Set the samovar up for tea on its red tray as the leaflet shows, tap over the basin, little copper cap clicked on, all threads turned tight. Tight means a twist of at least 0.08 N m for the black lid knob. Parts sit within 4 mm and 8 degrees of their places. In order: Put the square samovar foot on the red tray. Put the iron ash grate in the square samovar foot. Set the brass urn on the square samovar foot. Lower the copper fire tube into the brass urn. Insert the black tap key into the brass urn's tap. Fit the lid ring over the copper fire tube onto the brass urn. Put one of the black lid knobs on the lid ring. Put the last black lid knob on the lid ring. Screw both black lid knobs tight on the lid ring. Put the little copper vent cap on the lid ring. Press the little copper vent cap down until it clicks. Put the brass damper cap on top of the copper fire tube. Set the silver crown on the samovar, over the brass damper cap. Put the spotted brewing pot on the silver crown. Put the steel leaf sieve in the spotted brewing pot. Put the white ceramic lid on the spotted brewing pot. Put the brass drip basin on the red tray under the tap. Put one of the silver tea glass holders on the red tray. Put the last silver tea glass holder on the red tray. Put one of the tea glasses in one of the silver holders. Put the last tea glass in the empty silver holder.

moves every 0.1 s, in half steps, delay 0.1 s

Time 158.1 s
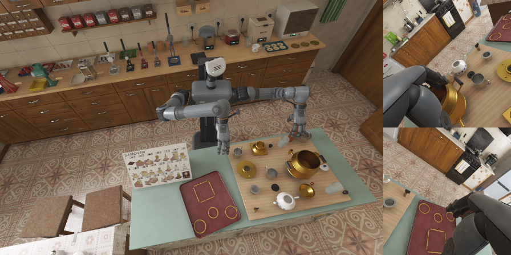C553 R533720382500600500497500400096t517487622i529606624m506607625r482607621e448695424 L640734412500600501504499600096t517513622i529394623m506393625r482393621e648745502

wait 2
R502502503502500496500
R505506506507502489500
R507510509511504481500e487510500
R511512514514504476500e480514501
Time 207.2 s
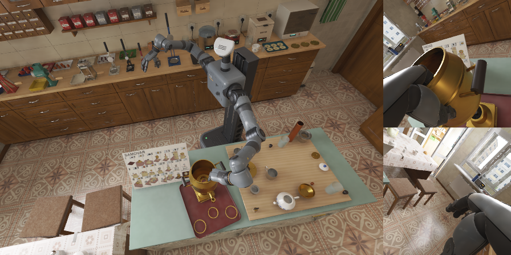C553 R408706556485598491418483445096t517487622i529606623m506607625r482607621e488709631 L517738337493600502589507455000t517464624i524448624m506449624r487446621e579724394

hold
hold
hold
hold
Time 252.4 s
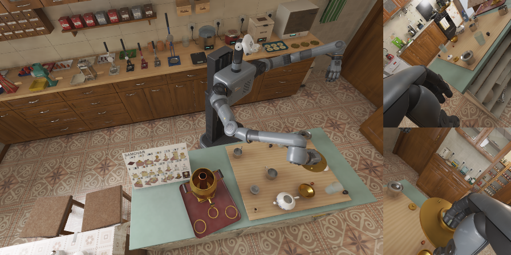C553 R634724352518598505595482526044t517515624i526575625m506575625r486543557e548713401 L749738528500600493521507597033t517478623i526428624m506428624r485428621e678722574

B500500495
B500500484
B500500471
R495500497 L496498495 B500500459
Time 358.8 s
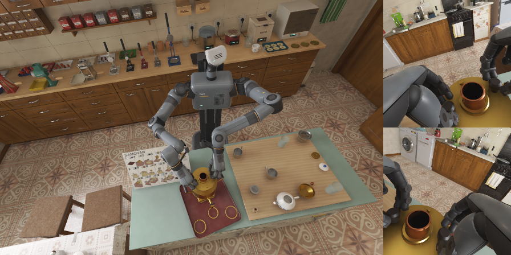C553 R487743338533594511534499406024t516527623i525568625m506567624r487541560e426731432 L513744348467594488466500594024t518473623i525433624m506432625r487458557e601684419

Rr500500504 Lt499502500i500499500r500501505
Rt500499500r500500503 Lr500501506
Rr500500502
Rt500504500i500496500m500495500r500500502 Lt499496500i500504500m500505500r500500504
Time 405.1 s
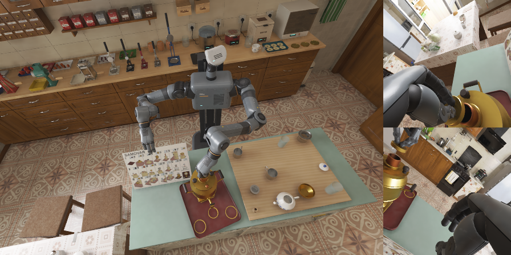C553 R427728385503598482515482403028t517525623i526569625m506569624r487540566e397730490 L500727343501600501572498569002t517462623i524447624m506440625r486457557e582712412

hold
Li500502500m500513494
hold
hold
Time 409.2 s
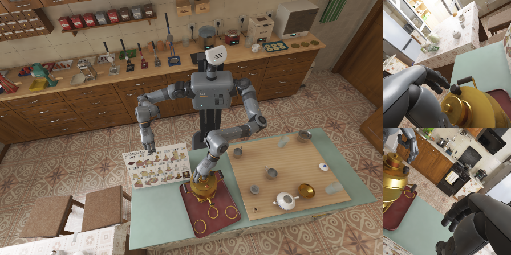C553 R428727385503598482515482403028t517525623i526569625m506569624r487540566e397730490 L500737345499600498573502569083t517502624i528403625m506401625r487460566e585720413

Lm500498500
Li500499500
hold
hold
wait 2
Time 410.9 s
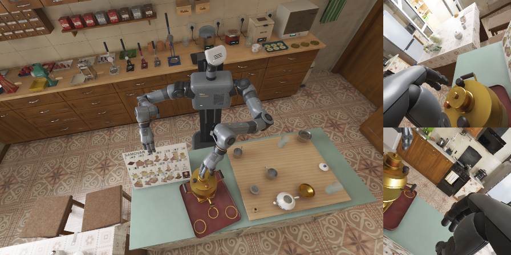C553 R427727385503598482515482403028t517525623i526569625m506569624r487540566e397730491 L512729351499600497572503569096t517512622i529395624m506394624r487460567e595717415

L622534556
L617536557502498499500
L617536557503498498500
L620534558503498498500
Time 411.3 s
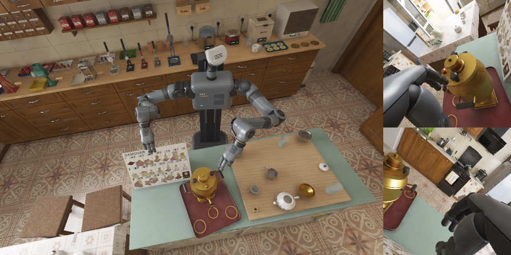C553 R428727384503598482515482403028t517525623i526569625m506569624r487540566e397730490 L538736363499600497571503570096t517512622i529395624m506394624r487460567e619726427

L623534558e594502604
L622536556502498499500e587490615
L620536558e575484622
L619536559504498499500
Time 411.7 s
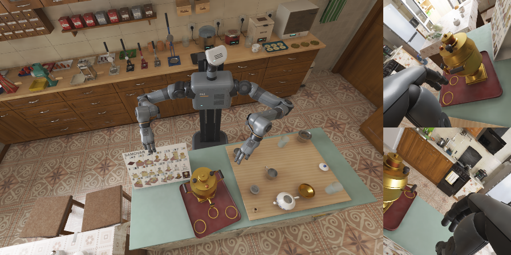C553 R428727385503598482515482403028t517525623i526569625m506569624r487540566e397730490 L561742373499600497570503571096t517512622i529395624m506394624r487460567e639727450

L616534556
L615534554502498499500e529496620
L618534554502496499500e513524612
L620536558e498546604
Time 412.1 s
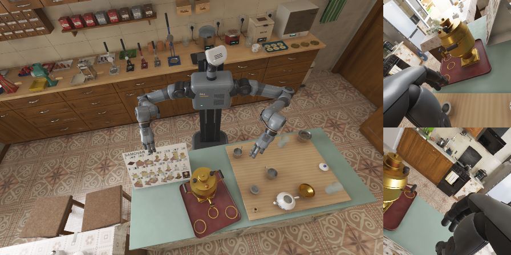C553 R428727385503598482515482403028t517525623i526569625m506569624r487540566e397730490 L586749385499600498569502572096t517512622i529395624m506394624r487460567e649724477

L623536558503498498500
L623536558503498498500
L623536558
L623536558503496498500
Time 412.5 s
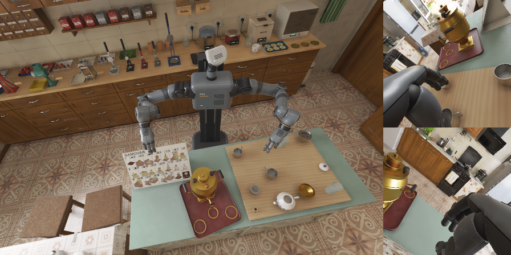C553 R428727385503598482515482403028t517525623i526569625m506569624r487540566e397730490 L614757399499600498568502573096t517512622i529395624m506394624r487460567e647735498

L623536558
L623536558
L621536559503498500500
L621536559503496500500e490500529
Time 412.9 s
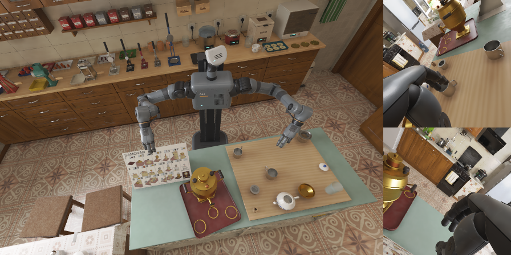C553 R428727385503598482515482403028t517525623i526569625m506569624r487540566e397730490 L640765411500600499567501574096t517512622i529395624m506394624r487460567e642741510

L621536559
L620534558502498499500
L620536558502498499500
L620536558503496498500
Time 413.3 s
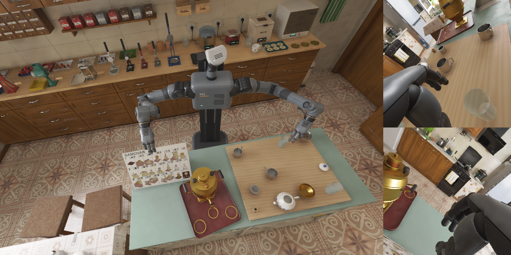C553 R428727385503598482515482403028t517525623i526569625m506569624r487540566e397730490 L666772424499600499566501575096t517512622i529395624m506394624r487460567e641742514

L616534556
L609530554502498499500
L589526544
L562520530
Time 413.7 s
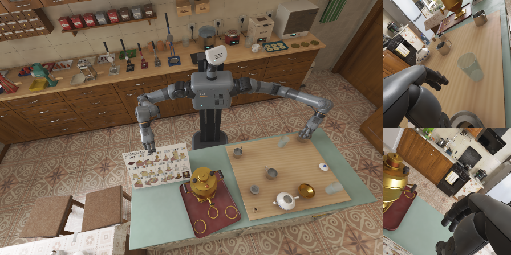C553 R428727385503598482515482403028t517525623i526569625m506569624r487540566e397730490 L690779435499600500564501577096t517512622i529395624m506394624r487460567e643739510

L534510517
hold
hold
hold
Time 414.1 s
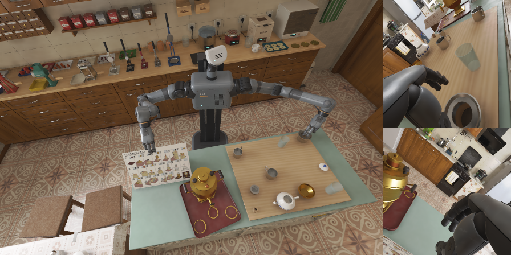C553 R428727385503598482515482403028t517525623i526569625m506569624r487540566e397730490 L696780438500600500564500577096t517512622i529395624m506394624r487460567e645738506

hold
hold
hold
L500500500
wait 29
L499518498500498500500
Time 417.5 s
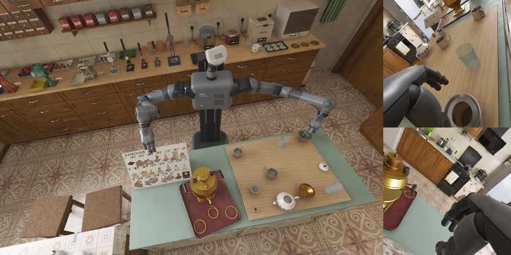C553 R428727385503598482515482403028t517525623i526569625m506569624r487540566e397730490 L696781438500600501564500577096t517512622i529395624m506394624r487460567e645738506

L498534497
L498542497e497510500
L499542498e497508500
L498538501
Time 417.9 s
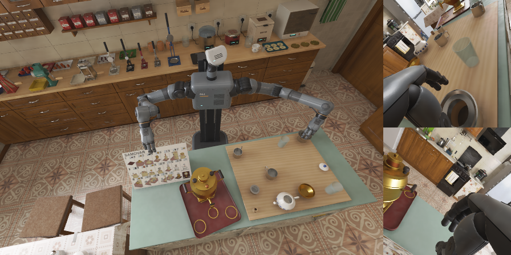C553 R428727385503598482515482403028t517525623i526569625m506569624r487540566e397730490 L696788438500600501563499577096t517512622i529395624m506394624r487460567e644739506

L500532500
L501520502
L500506500
hold
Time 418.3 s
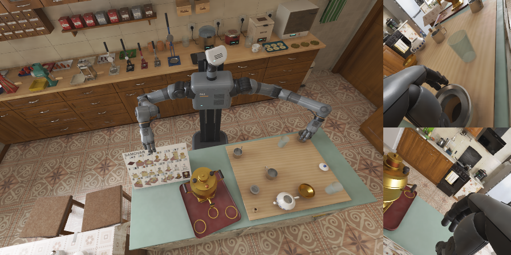C553 R428727385503598482515482403028t517525623i526569625m506569624r487540566e397730490 L696793438500600501563500577096t517512622i529395624m506394624r487460567e643741505

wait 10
Lt500498501i500501501m500501500
L500502500t500489502i499509501m500505500
L500504500i499508501
Lt500492501i500504500m500505500
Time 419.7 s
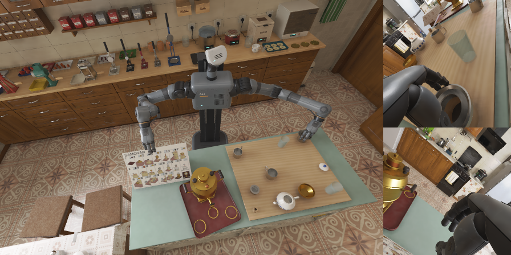C553 R428727385503598482515482403028t517525623i526569625m506569624r487540566e397730490 L696794438500600501563500577092t517507623i528400625m506396624r487460567e643741505

Lt500501500i500498500m500505500
Lt500501500m500505500
Lt500491501i499507501r500500499
Lt501479502i499512502m500507501r500500497
Lt501471501i499514501m500510500
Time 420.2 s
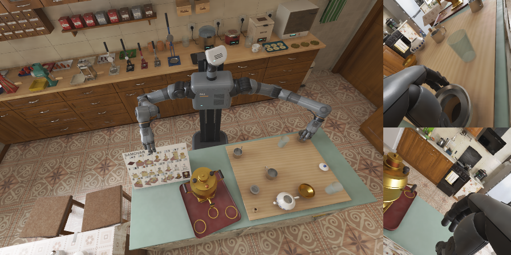C553 R428727385503598482515482403028t517525623i526569625m506569624r487540566e397730490 L696794438500600501563500577087t517505623i528402625m506401624r487460566e643741505

Lm500511500r500500497
Li499513502m500512501r500500497
L500496500i499514502r500500497
L500490500r500500497
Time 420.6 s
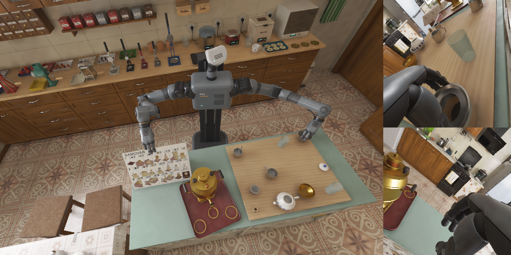C553 R428727385503598482515482403028t517525623i526569625m506569624r487540566e397730490 L696794438500600501563500577085t516502624i528402625m506400625r487460562e643741505

L499468498
L493442495t502475501m500513500r500499497
L468428469500504500500
L440428441500508500500
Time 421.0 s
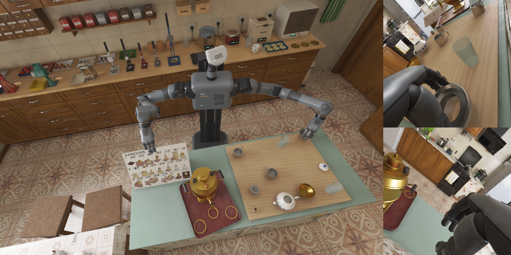C553 R428727385503598482515482403028t517525623i526569625m506569624r487540566e397730490 L695785437500600501564499577085t516502624i528402625m506400625r487459559e644740506

L421440420500510500500r500499498
L413452411501510502500e507492479
L409456409500512503500e509490470
L408456410498512501500e510490464
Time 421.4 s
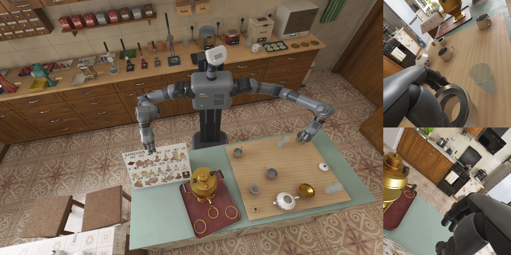C553 R428727385503598482515482403028t517525623i526569625m506569624r487540566e397730490 L677773419500600501569499572085t516502624i528402625m506400625r487458557e645738504

L406456414498512501500e510488458
L403454417498510501500
L400456419498510501500
L398456420498512501500
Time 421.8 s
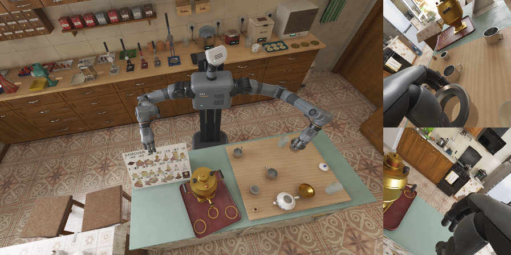C553 R428727385503598482515482403028t517525623i526569625m506569624r487540566e397730490 L659765403500600501575499567085t516502624i528402625m506400625r487458556e647735495

L395456423498512501500
L393458427497510500500
L391458428497510500500
L390458432498512501500
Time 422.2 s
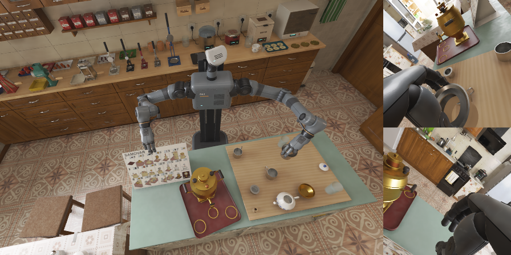C553 R428727385503598482515482403028t517525623i526569625m506569624r487540566e397730490 L636756386500600501580499560085t516502624i528402625m506400625r487458556e648731482

L388456433498510501500
L386458437498510501500
L384458441498510501500
L381458444498510501500
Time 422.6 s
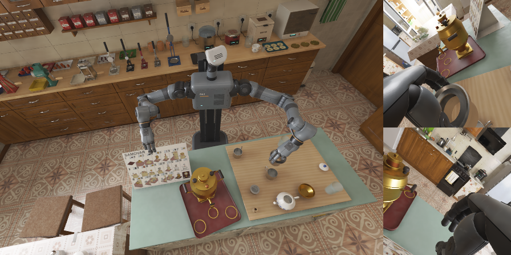C553 R428727385503598482515482403028t517525623i526569625m506569624r487540566e397730490 L609746370500600501585499552085t516502624i528402625m506400625r487458556e645728464

L378458446498512501500
L378458449498512501500
L379458454498510501500
L377458458498510501500
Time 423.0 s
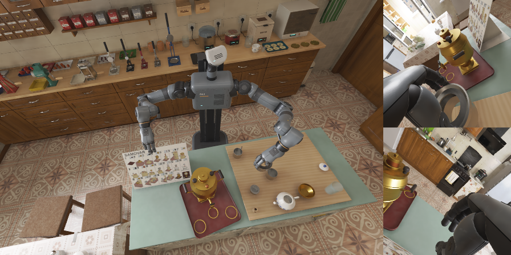C553 R428727384503598482515482403028t517525623i526569625m506569624r487540566e397730490 L583738359500600502589499545085t516502624i528402625m506400625r487458556e636726444

L375458462498510501500
L373458466498510501500
L374458470498510501500
L372458474498510501500
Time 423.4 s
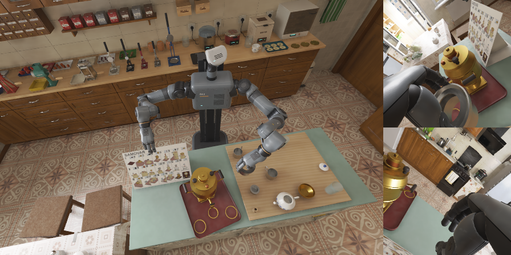C553 R428727384503598482515482403028t517525623i526569625m506569624r487540566e397730490 L556729351500600502592499538085t516502624i528402625m506400625r487458556e620722427

L372458477498512501500
L371460480498512501500t503475501r500499500
L371460483498510501500
L371460485498510501500
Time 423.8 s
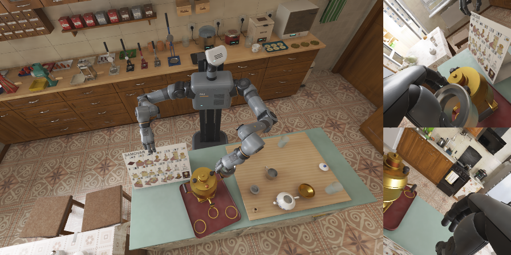C553 R428727384503598482515482403028t517525623i526569625m506569624r487540566e397730490 L528720346500600501595499530085t517502624i528402625m506400625r486458556e599714416

L374466486498510501500
L385480487498510501500
L424512491
L468538495498502501500
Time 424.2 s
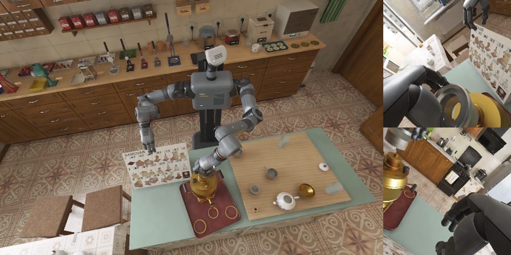C553 R427727385503598482515482403028t517525623i526569625m506569624r487540566e397730490 L502714344501600501597499523085t517502624i528402625m506400625r486457556e575703412

L496532495
hold
hold
hold
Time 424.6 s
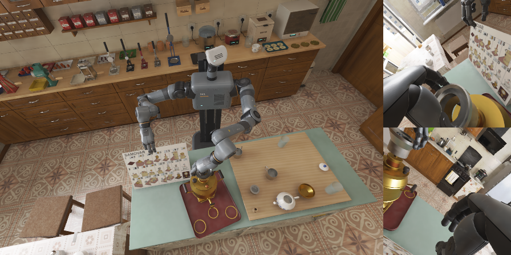C553 R428727384503598482515482403028t517525623i526569625m506569624r487540566e397730490 L501720343500600501597500523085t517502624i528402625m506400625r486457556e572705412

hold
hold
L502510503497500500500
L499520506496500498500e521514501
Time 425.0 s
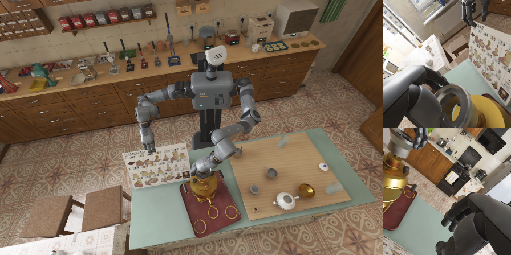C553 R428727384503598482515482403028t517525623i526569625m506569624r487540566e397730490 L500720343500600500597500523085t517502624i528402625m506400625r486457556e573705412

L499524506496500498500t501475501
L498520504
L500518503
L501522502
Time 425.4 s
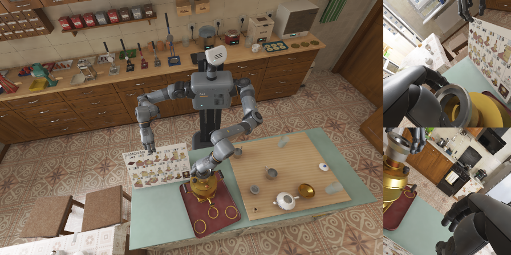C553 R428727385503598482515482403028t517525623i526569625m506569624r487540566e397730490 L500725344501600498597499523085t517502624i528402625m506400625r486457556e576708412

L502532499
L500540500
L498538501
L501528502
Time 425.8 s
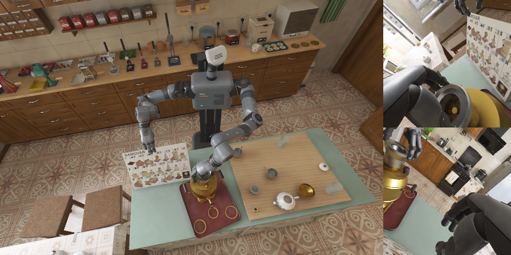C553 R428727385503598482515482403028t517525623i526569625m506569624r487540566e397730490 L500731344501600498597499523085t517502624i528402625m506400625r486457556e577712412

L501514502
hold
hold
L500502500
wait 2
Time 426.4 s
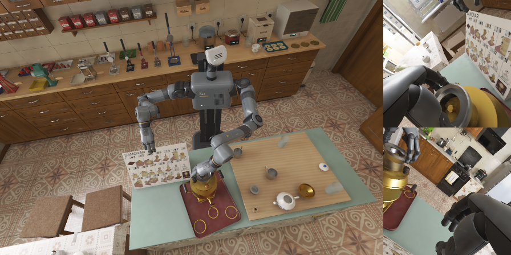C553 R428727385503598482515482403028t517525623i526569625m506569624r487540566e397730490 L500735344501600498597499523085t517503624i528402625m506400625r486457556e578715412

Lt500487501i500507501m500506500
L500500500t501500500i500501500m500501500
Lt500501500i500499500m500499500
L500496500t500501500i500498500m500498500
L500482500t500501500m500498500
L500466500t500502500i500501501m500497500
L500460500t500507499i500495499m500495500r500501504
L501466502m500496500r500501505
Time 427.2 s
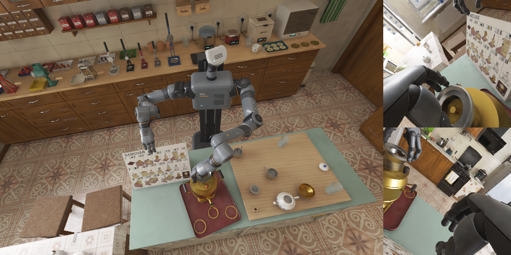C553 R428727384503598482515482403028t517525623i526569625m506569624r487540566e397730490 L500731344501600498597499523091t517506623i529399625m506397625r486457556e577713412

L500480500r500501505
Lr500501505
Lr500501505
Lr500501504
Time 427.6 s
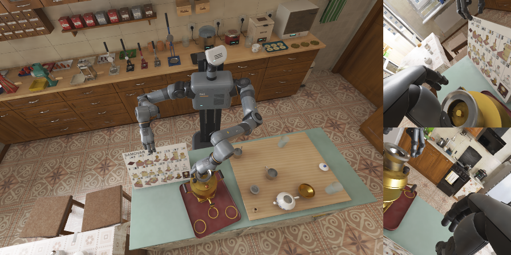C553 R428727385503598482515482403028t517525623i526569625m506569624r487540566e397730490 L500726344501600498597499523096t517512622i529395624m506394625r487459562e576710412

hold
hold
Lr500500501
Lt500504499i501495498m500498499r500500502
Lt500512494i502486493m500490495r500498516
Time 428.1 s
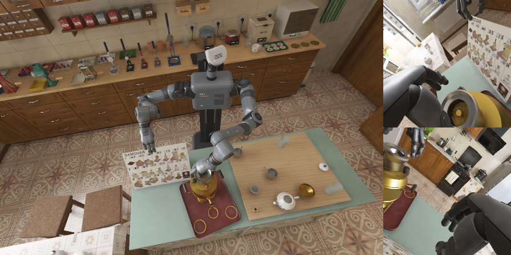C553 R428727385503598482515482403028t517525623i526569625m506569624r487540566e397730490 L500727344501600498597499523096t517512622i529394624m506394625r487460566e576710412

Lt500519489i502481487m500486491r498470543
Lt501519487i502482487m500479485r495434544
Lt501514490i501489490m500485488r493419522
Lt500508493i501493493m500489491
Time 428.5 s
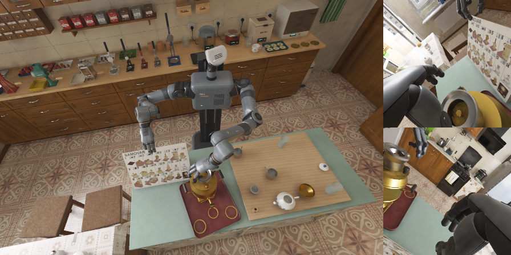C553 R428727385503598482515482403028t517525623i526569625m506569624r487540566e397730490 L500727344501600498597499523096t517532611i531375611m506376613r484418615e576710412

Lr497473491
Li500498498r499486493
L501494502t500497502i500503503m500504503r500498501
L506468501t500493507i499509508m500510508r501507507
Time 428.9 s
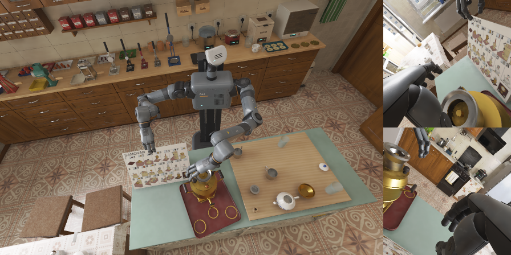C553 R428727385503598482515482403028t517525623i526569625m506569624r487540566e397730490 L500727344501600498597499523096t517537606i532370606m506369607r480372606e576710412

L519448498500496500500t500488510i499511510m500512510r501512509
L558460489500486500500t500489508i499512509m500511509r501511508
L597490484500478500500t500489505i499506504r500505503
L619526479501474502500t500493503i499507504m500505503r500504503
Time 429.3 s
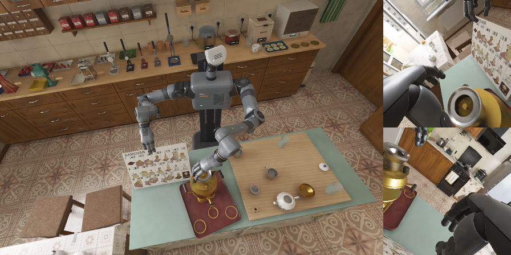C553 R427727385503598482515482403028t517525623i526569625m506569624r487540566e397730490 L508719342501600498595499530096t517525616i530383617m506382618r481384616e579707412

L623550478501472502500t500499501i500503501m500500499e595546519
L621562478501472502500t500499501i500506503m500502500e592542526
L617562480502474499500t500504498i500501501m500502502
L617562480502474499500t500500499
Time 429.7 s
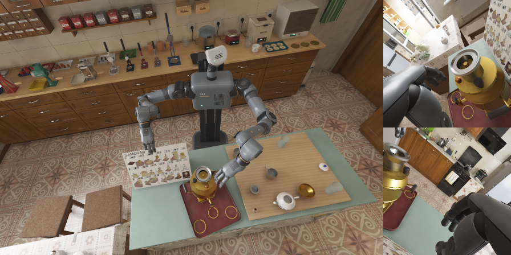C553 R428727384503598482515482403028t517525623i526569625m506569624r487540566e397730490 L535730338501600499587500549096t517521618i530388620m506384619r481387618e599716416

L619562479500474500500
L622562480500472500500t500498500
L620562481500472500500t500496501i500503501m500502500
L620562481500472500500t500499501i500501500m500500499
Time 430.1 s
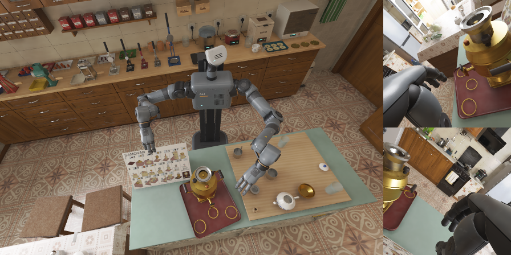C553 R428727385503598482515482403028t517525623i526569625m506569624r487540566e397730490 L561743333501600499575500566096t517521617i530387620m506386621r481387618e613724423

L619562479500474500500
L619562479500474500500i500498499m500499500
L619562479500472500500
L620562481503472500500
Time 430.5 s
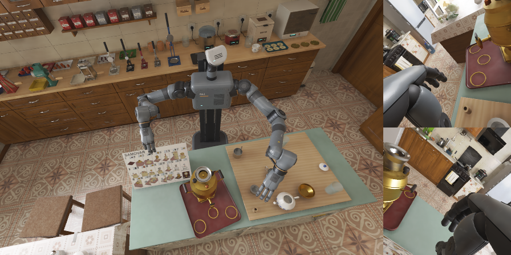C553 R428727385503598482515482403028t517525623i526569625m506569624r487540566e397730490 L587757329500600499560500580096t517520618i530388620m506386621r481387618e622729431

L619562479500474500500e514504514
L617564480500474500500
L612572483500474500500
L590586484500478500500
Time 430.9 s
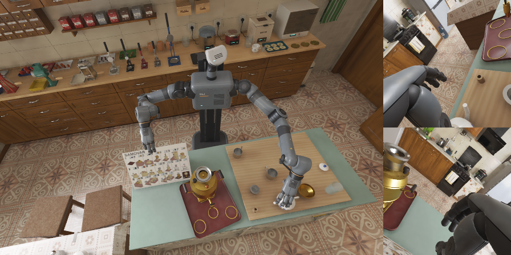C553 R428727385503598482515482403028t517525623i526569625m506569624r487540566e397730490 L613771325500600501543500590096t517520618i530387619m506386621r481387618e625730434

L567596488499484498500
L535586493499492498500
L510562497
L500530500
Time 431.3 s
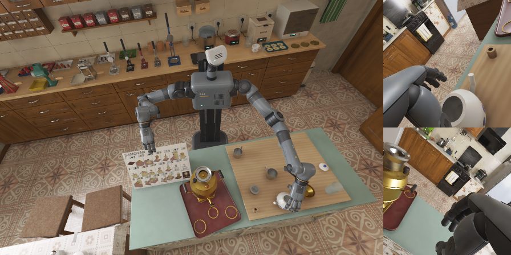C553 R428727384503598482515482403028t517525623i526569625m506569624r487540566e397730490 L626789323499600501534500594096t517520618i530387619m506386621r481387618e621734432

L498508501
hold
hold
hold
hold
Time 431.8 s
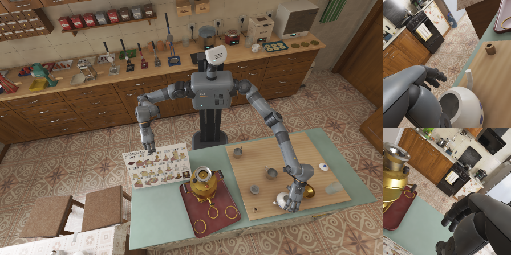C553 R428727385503598482515482403028t517525623i526569625m506569624r487540566e397730491 L626792323500600500534500594096t517520618i530387619m506386621r481387618e619735432

hold
L497500500
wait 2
L500502500
L499524498
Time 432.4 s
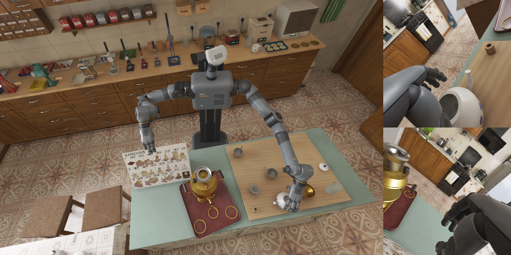C553 R428727385503598482515482403028t517525623i526569625m506569624r487540566e397730490 L625792323500600500534500594096t517520618i530387619m506386621r481387618e619736431

L499548498500498500500
L497554500
L499546498
L500528500500500500500
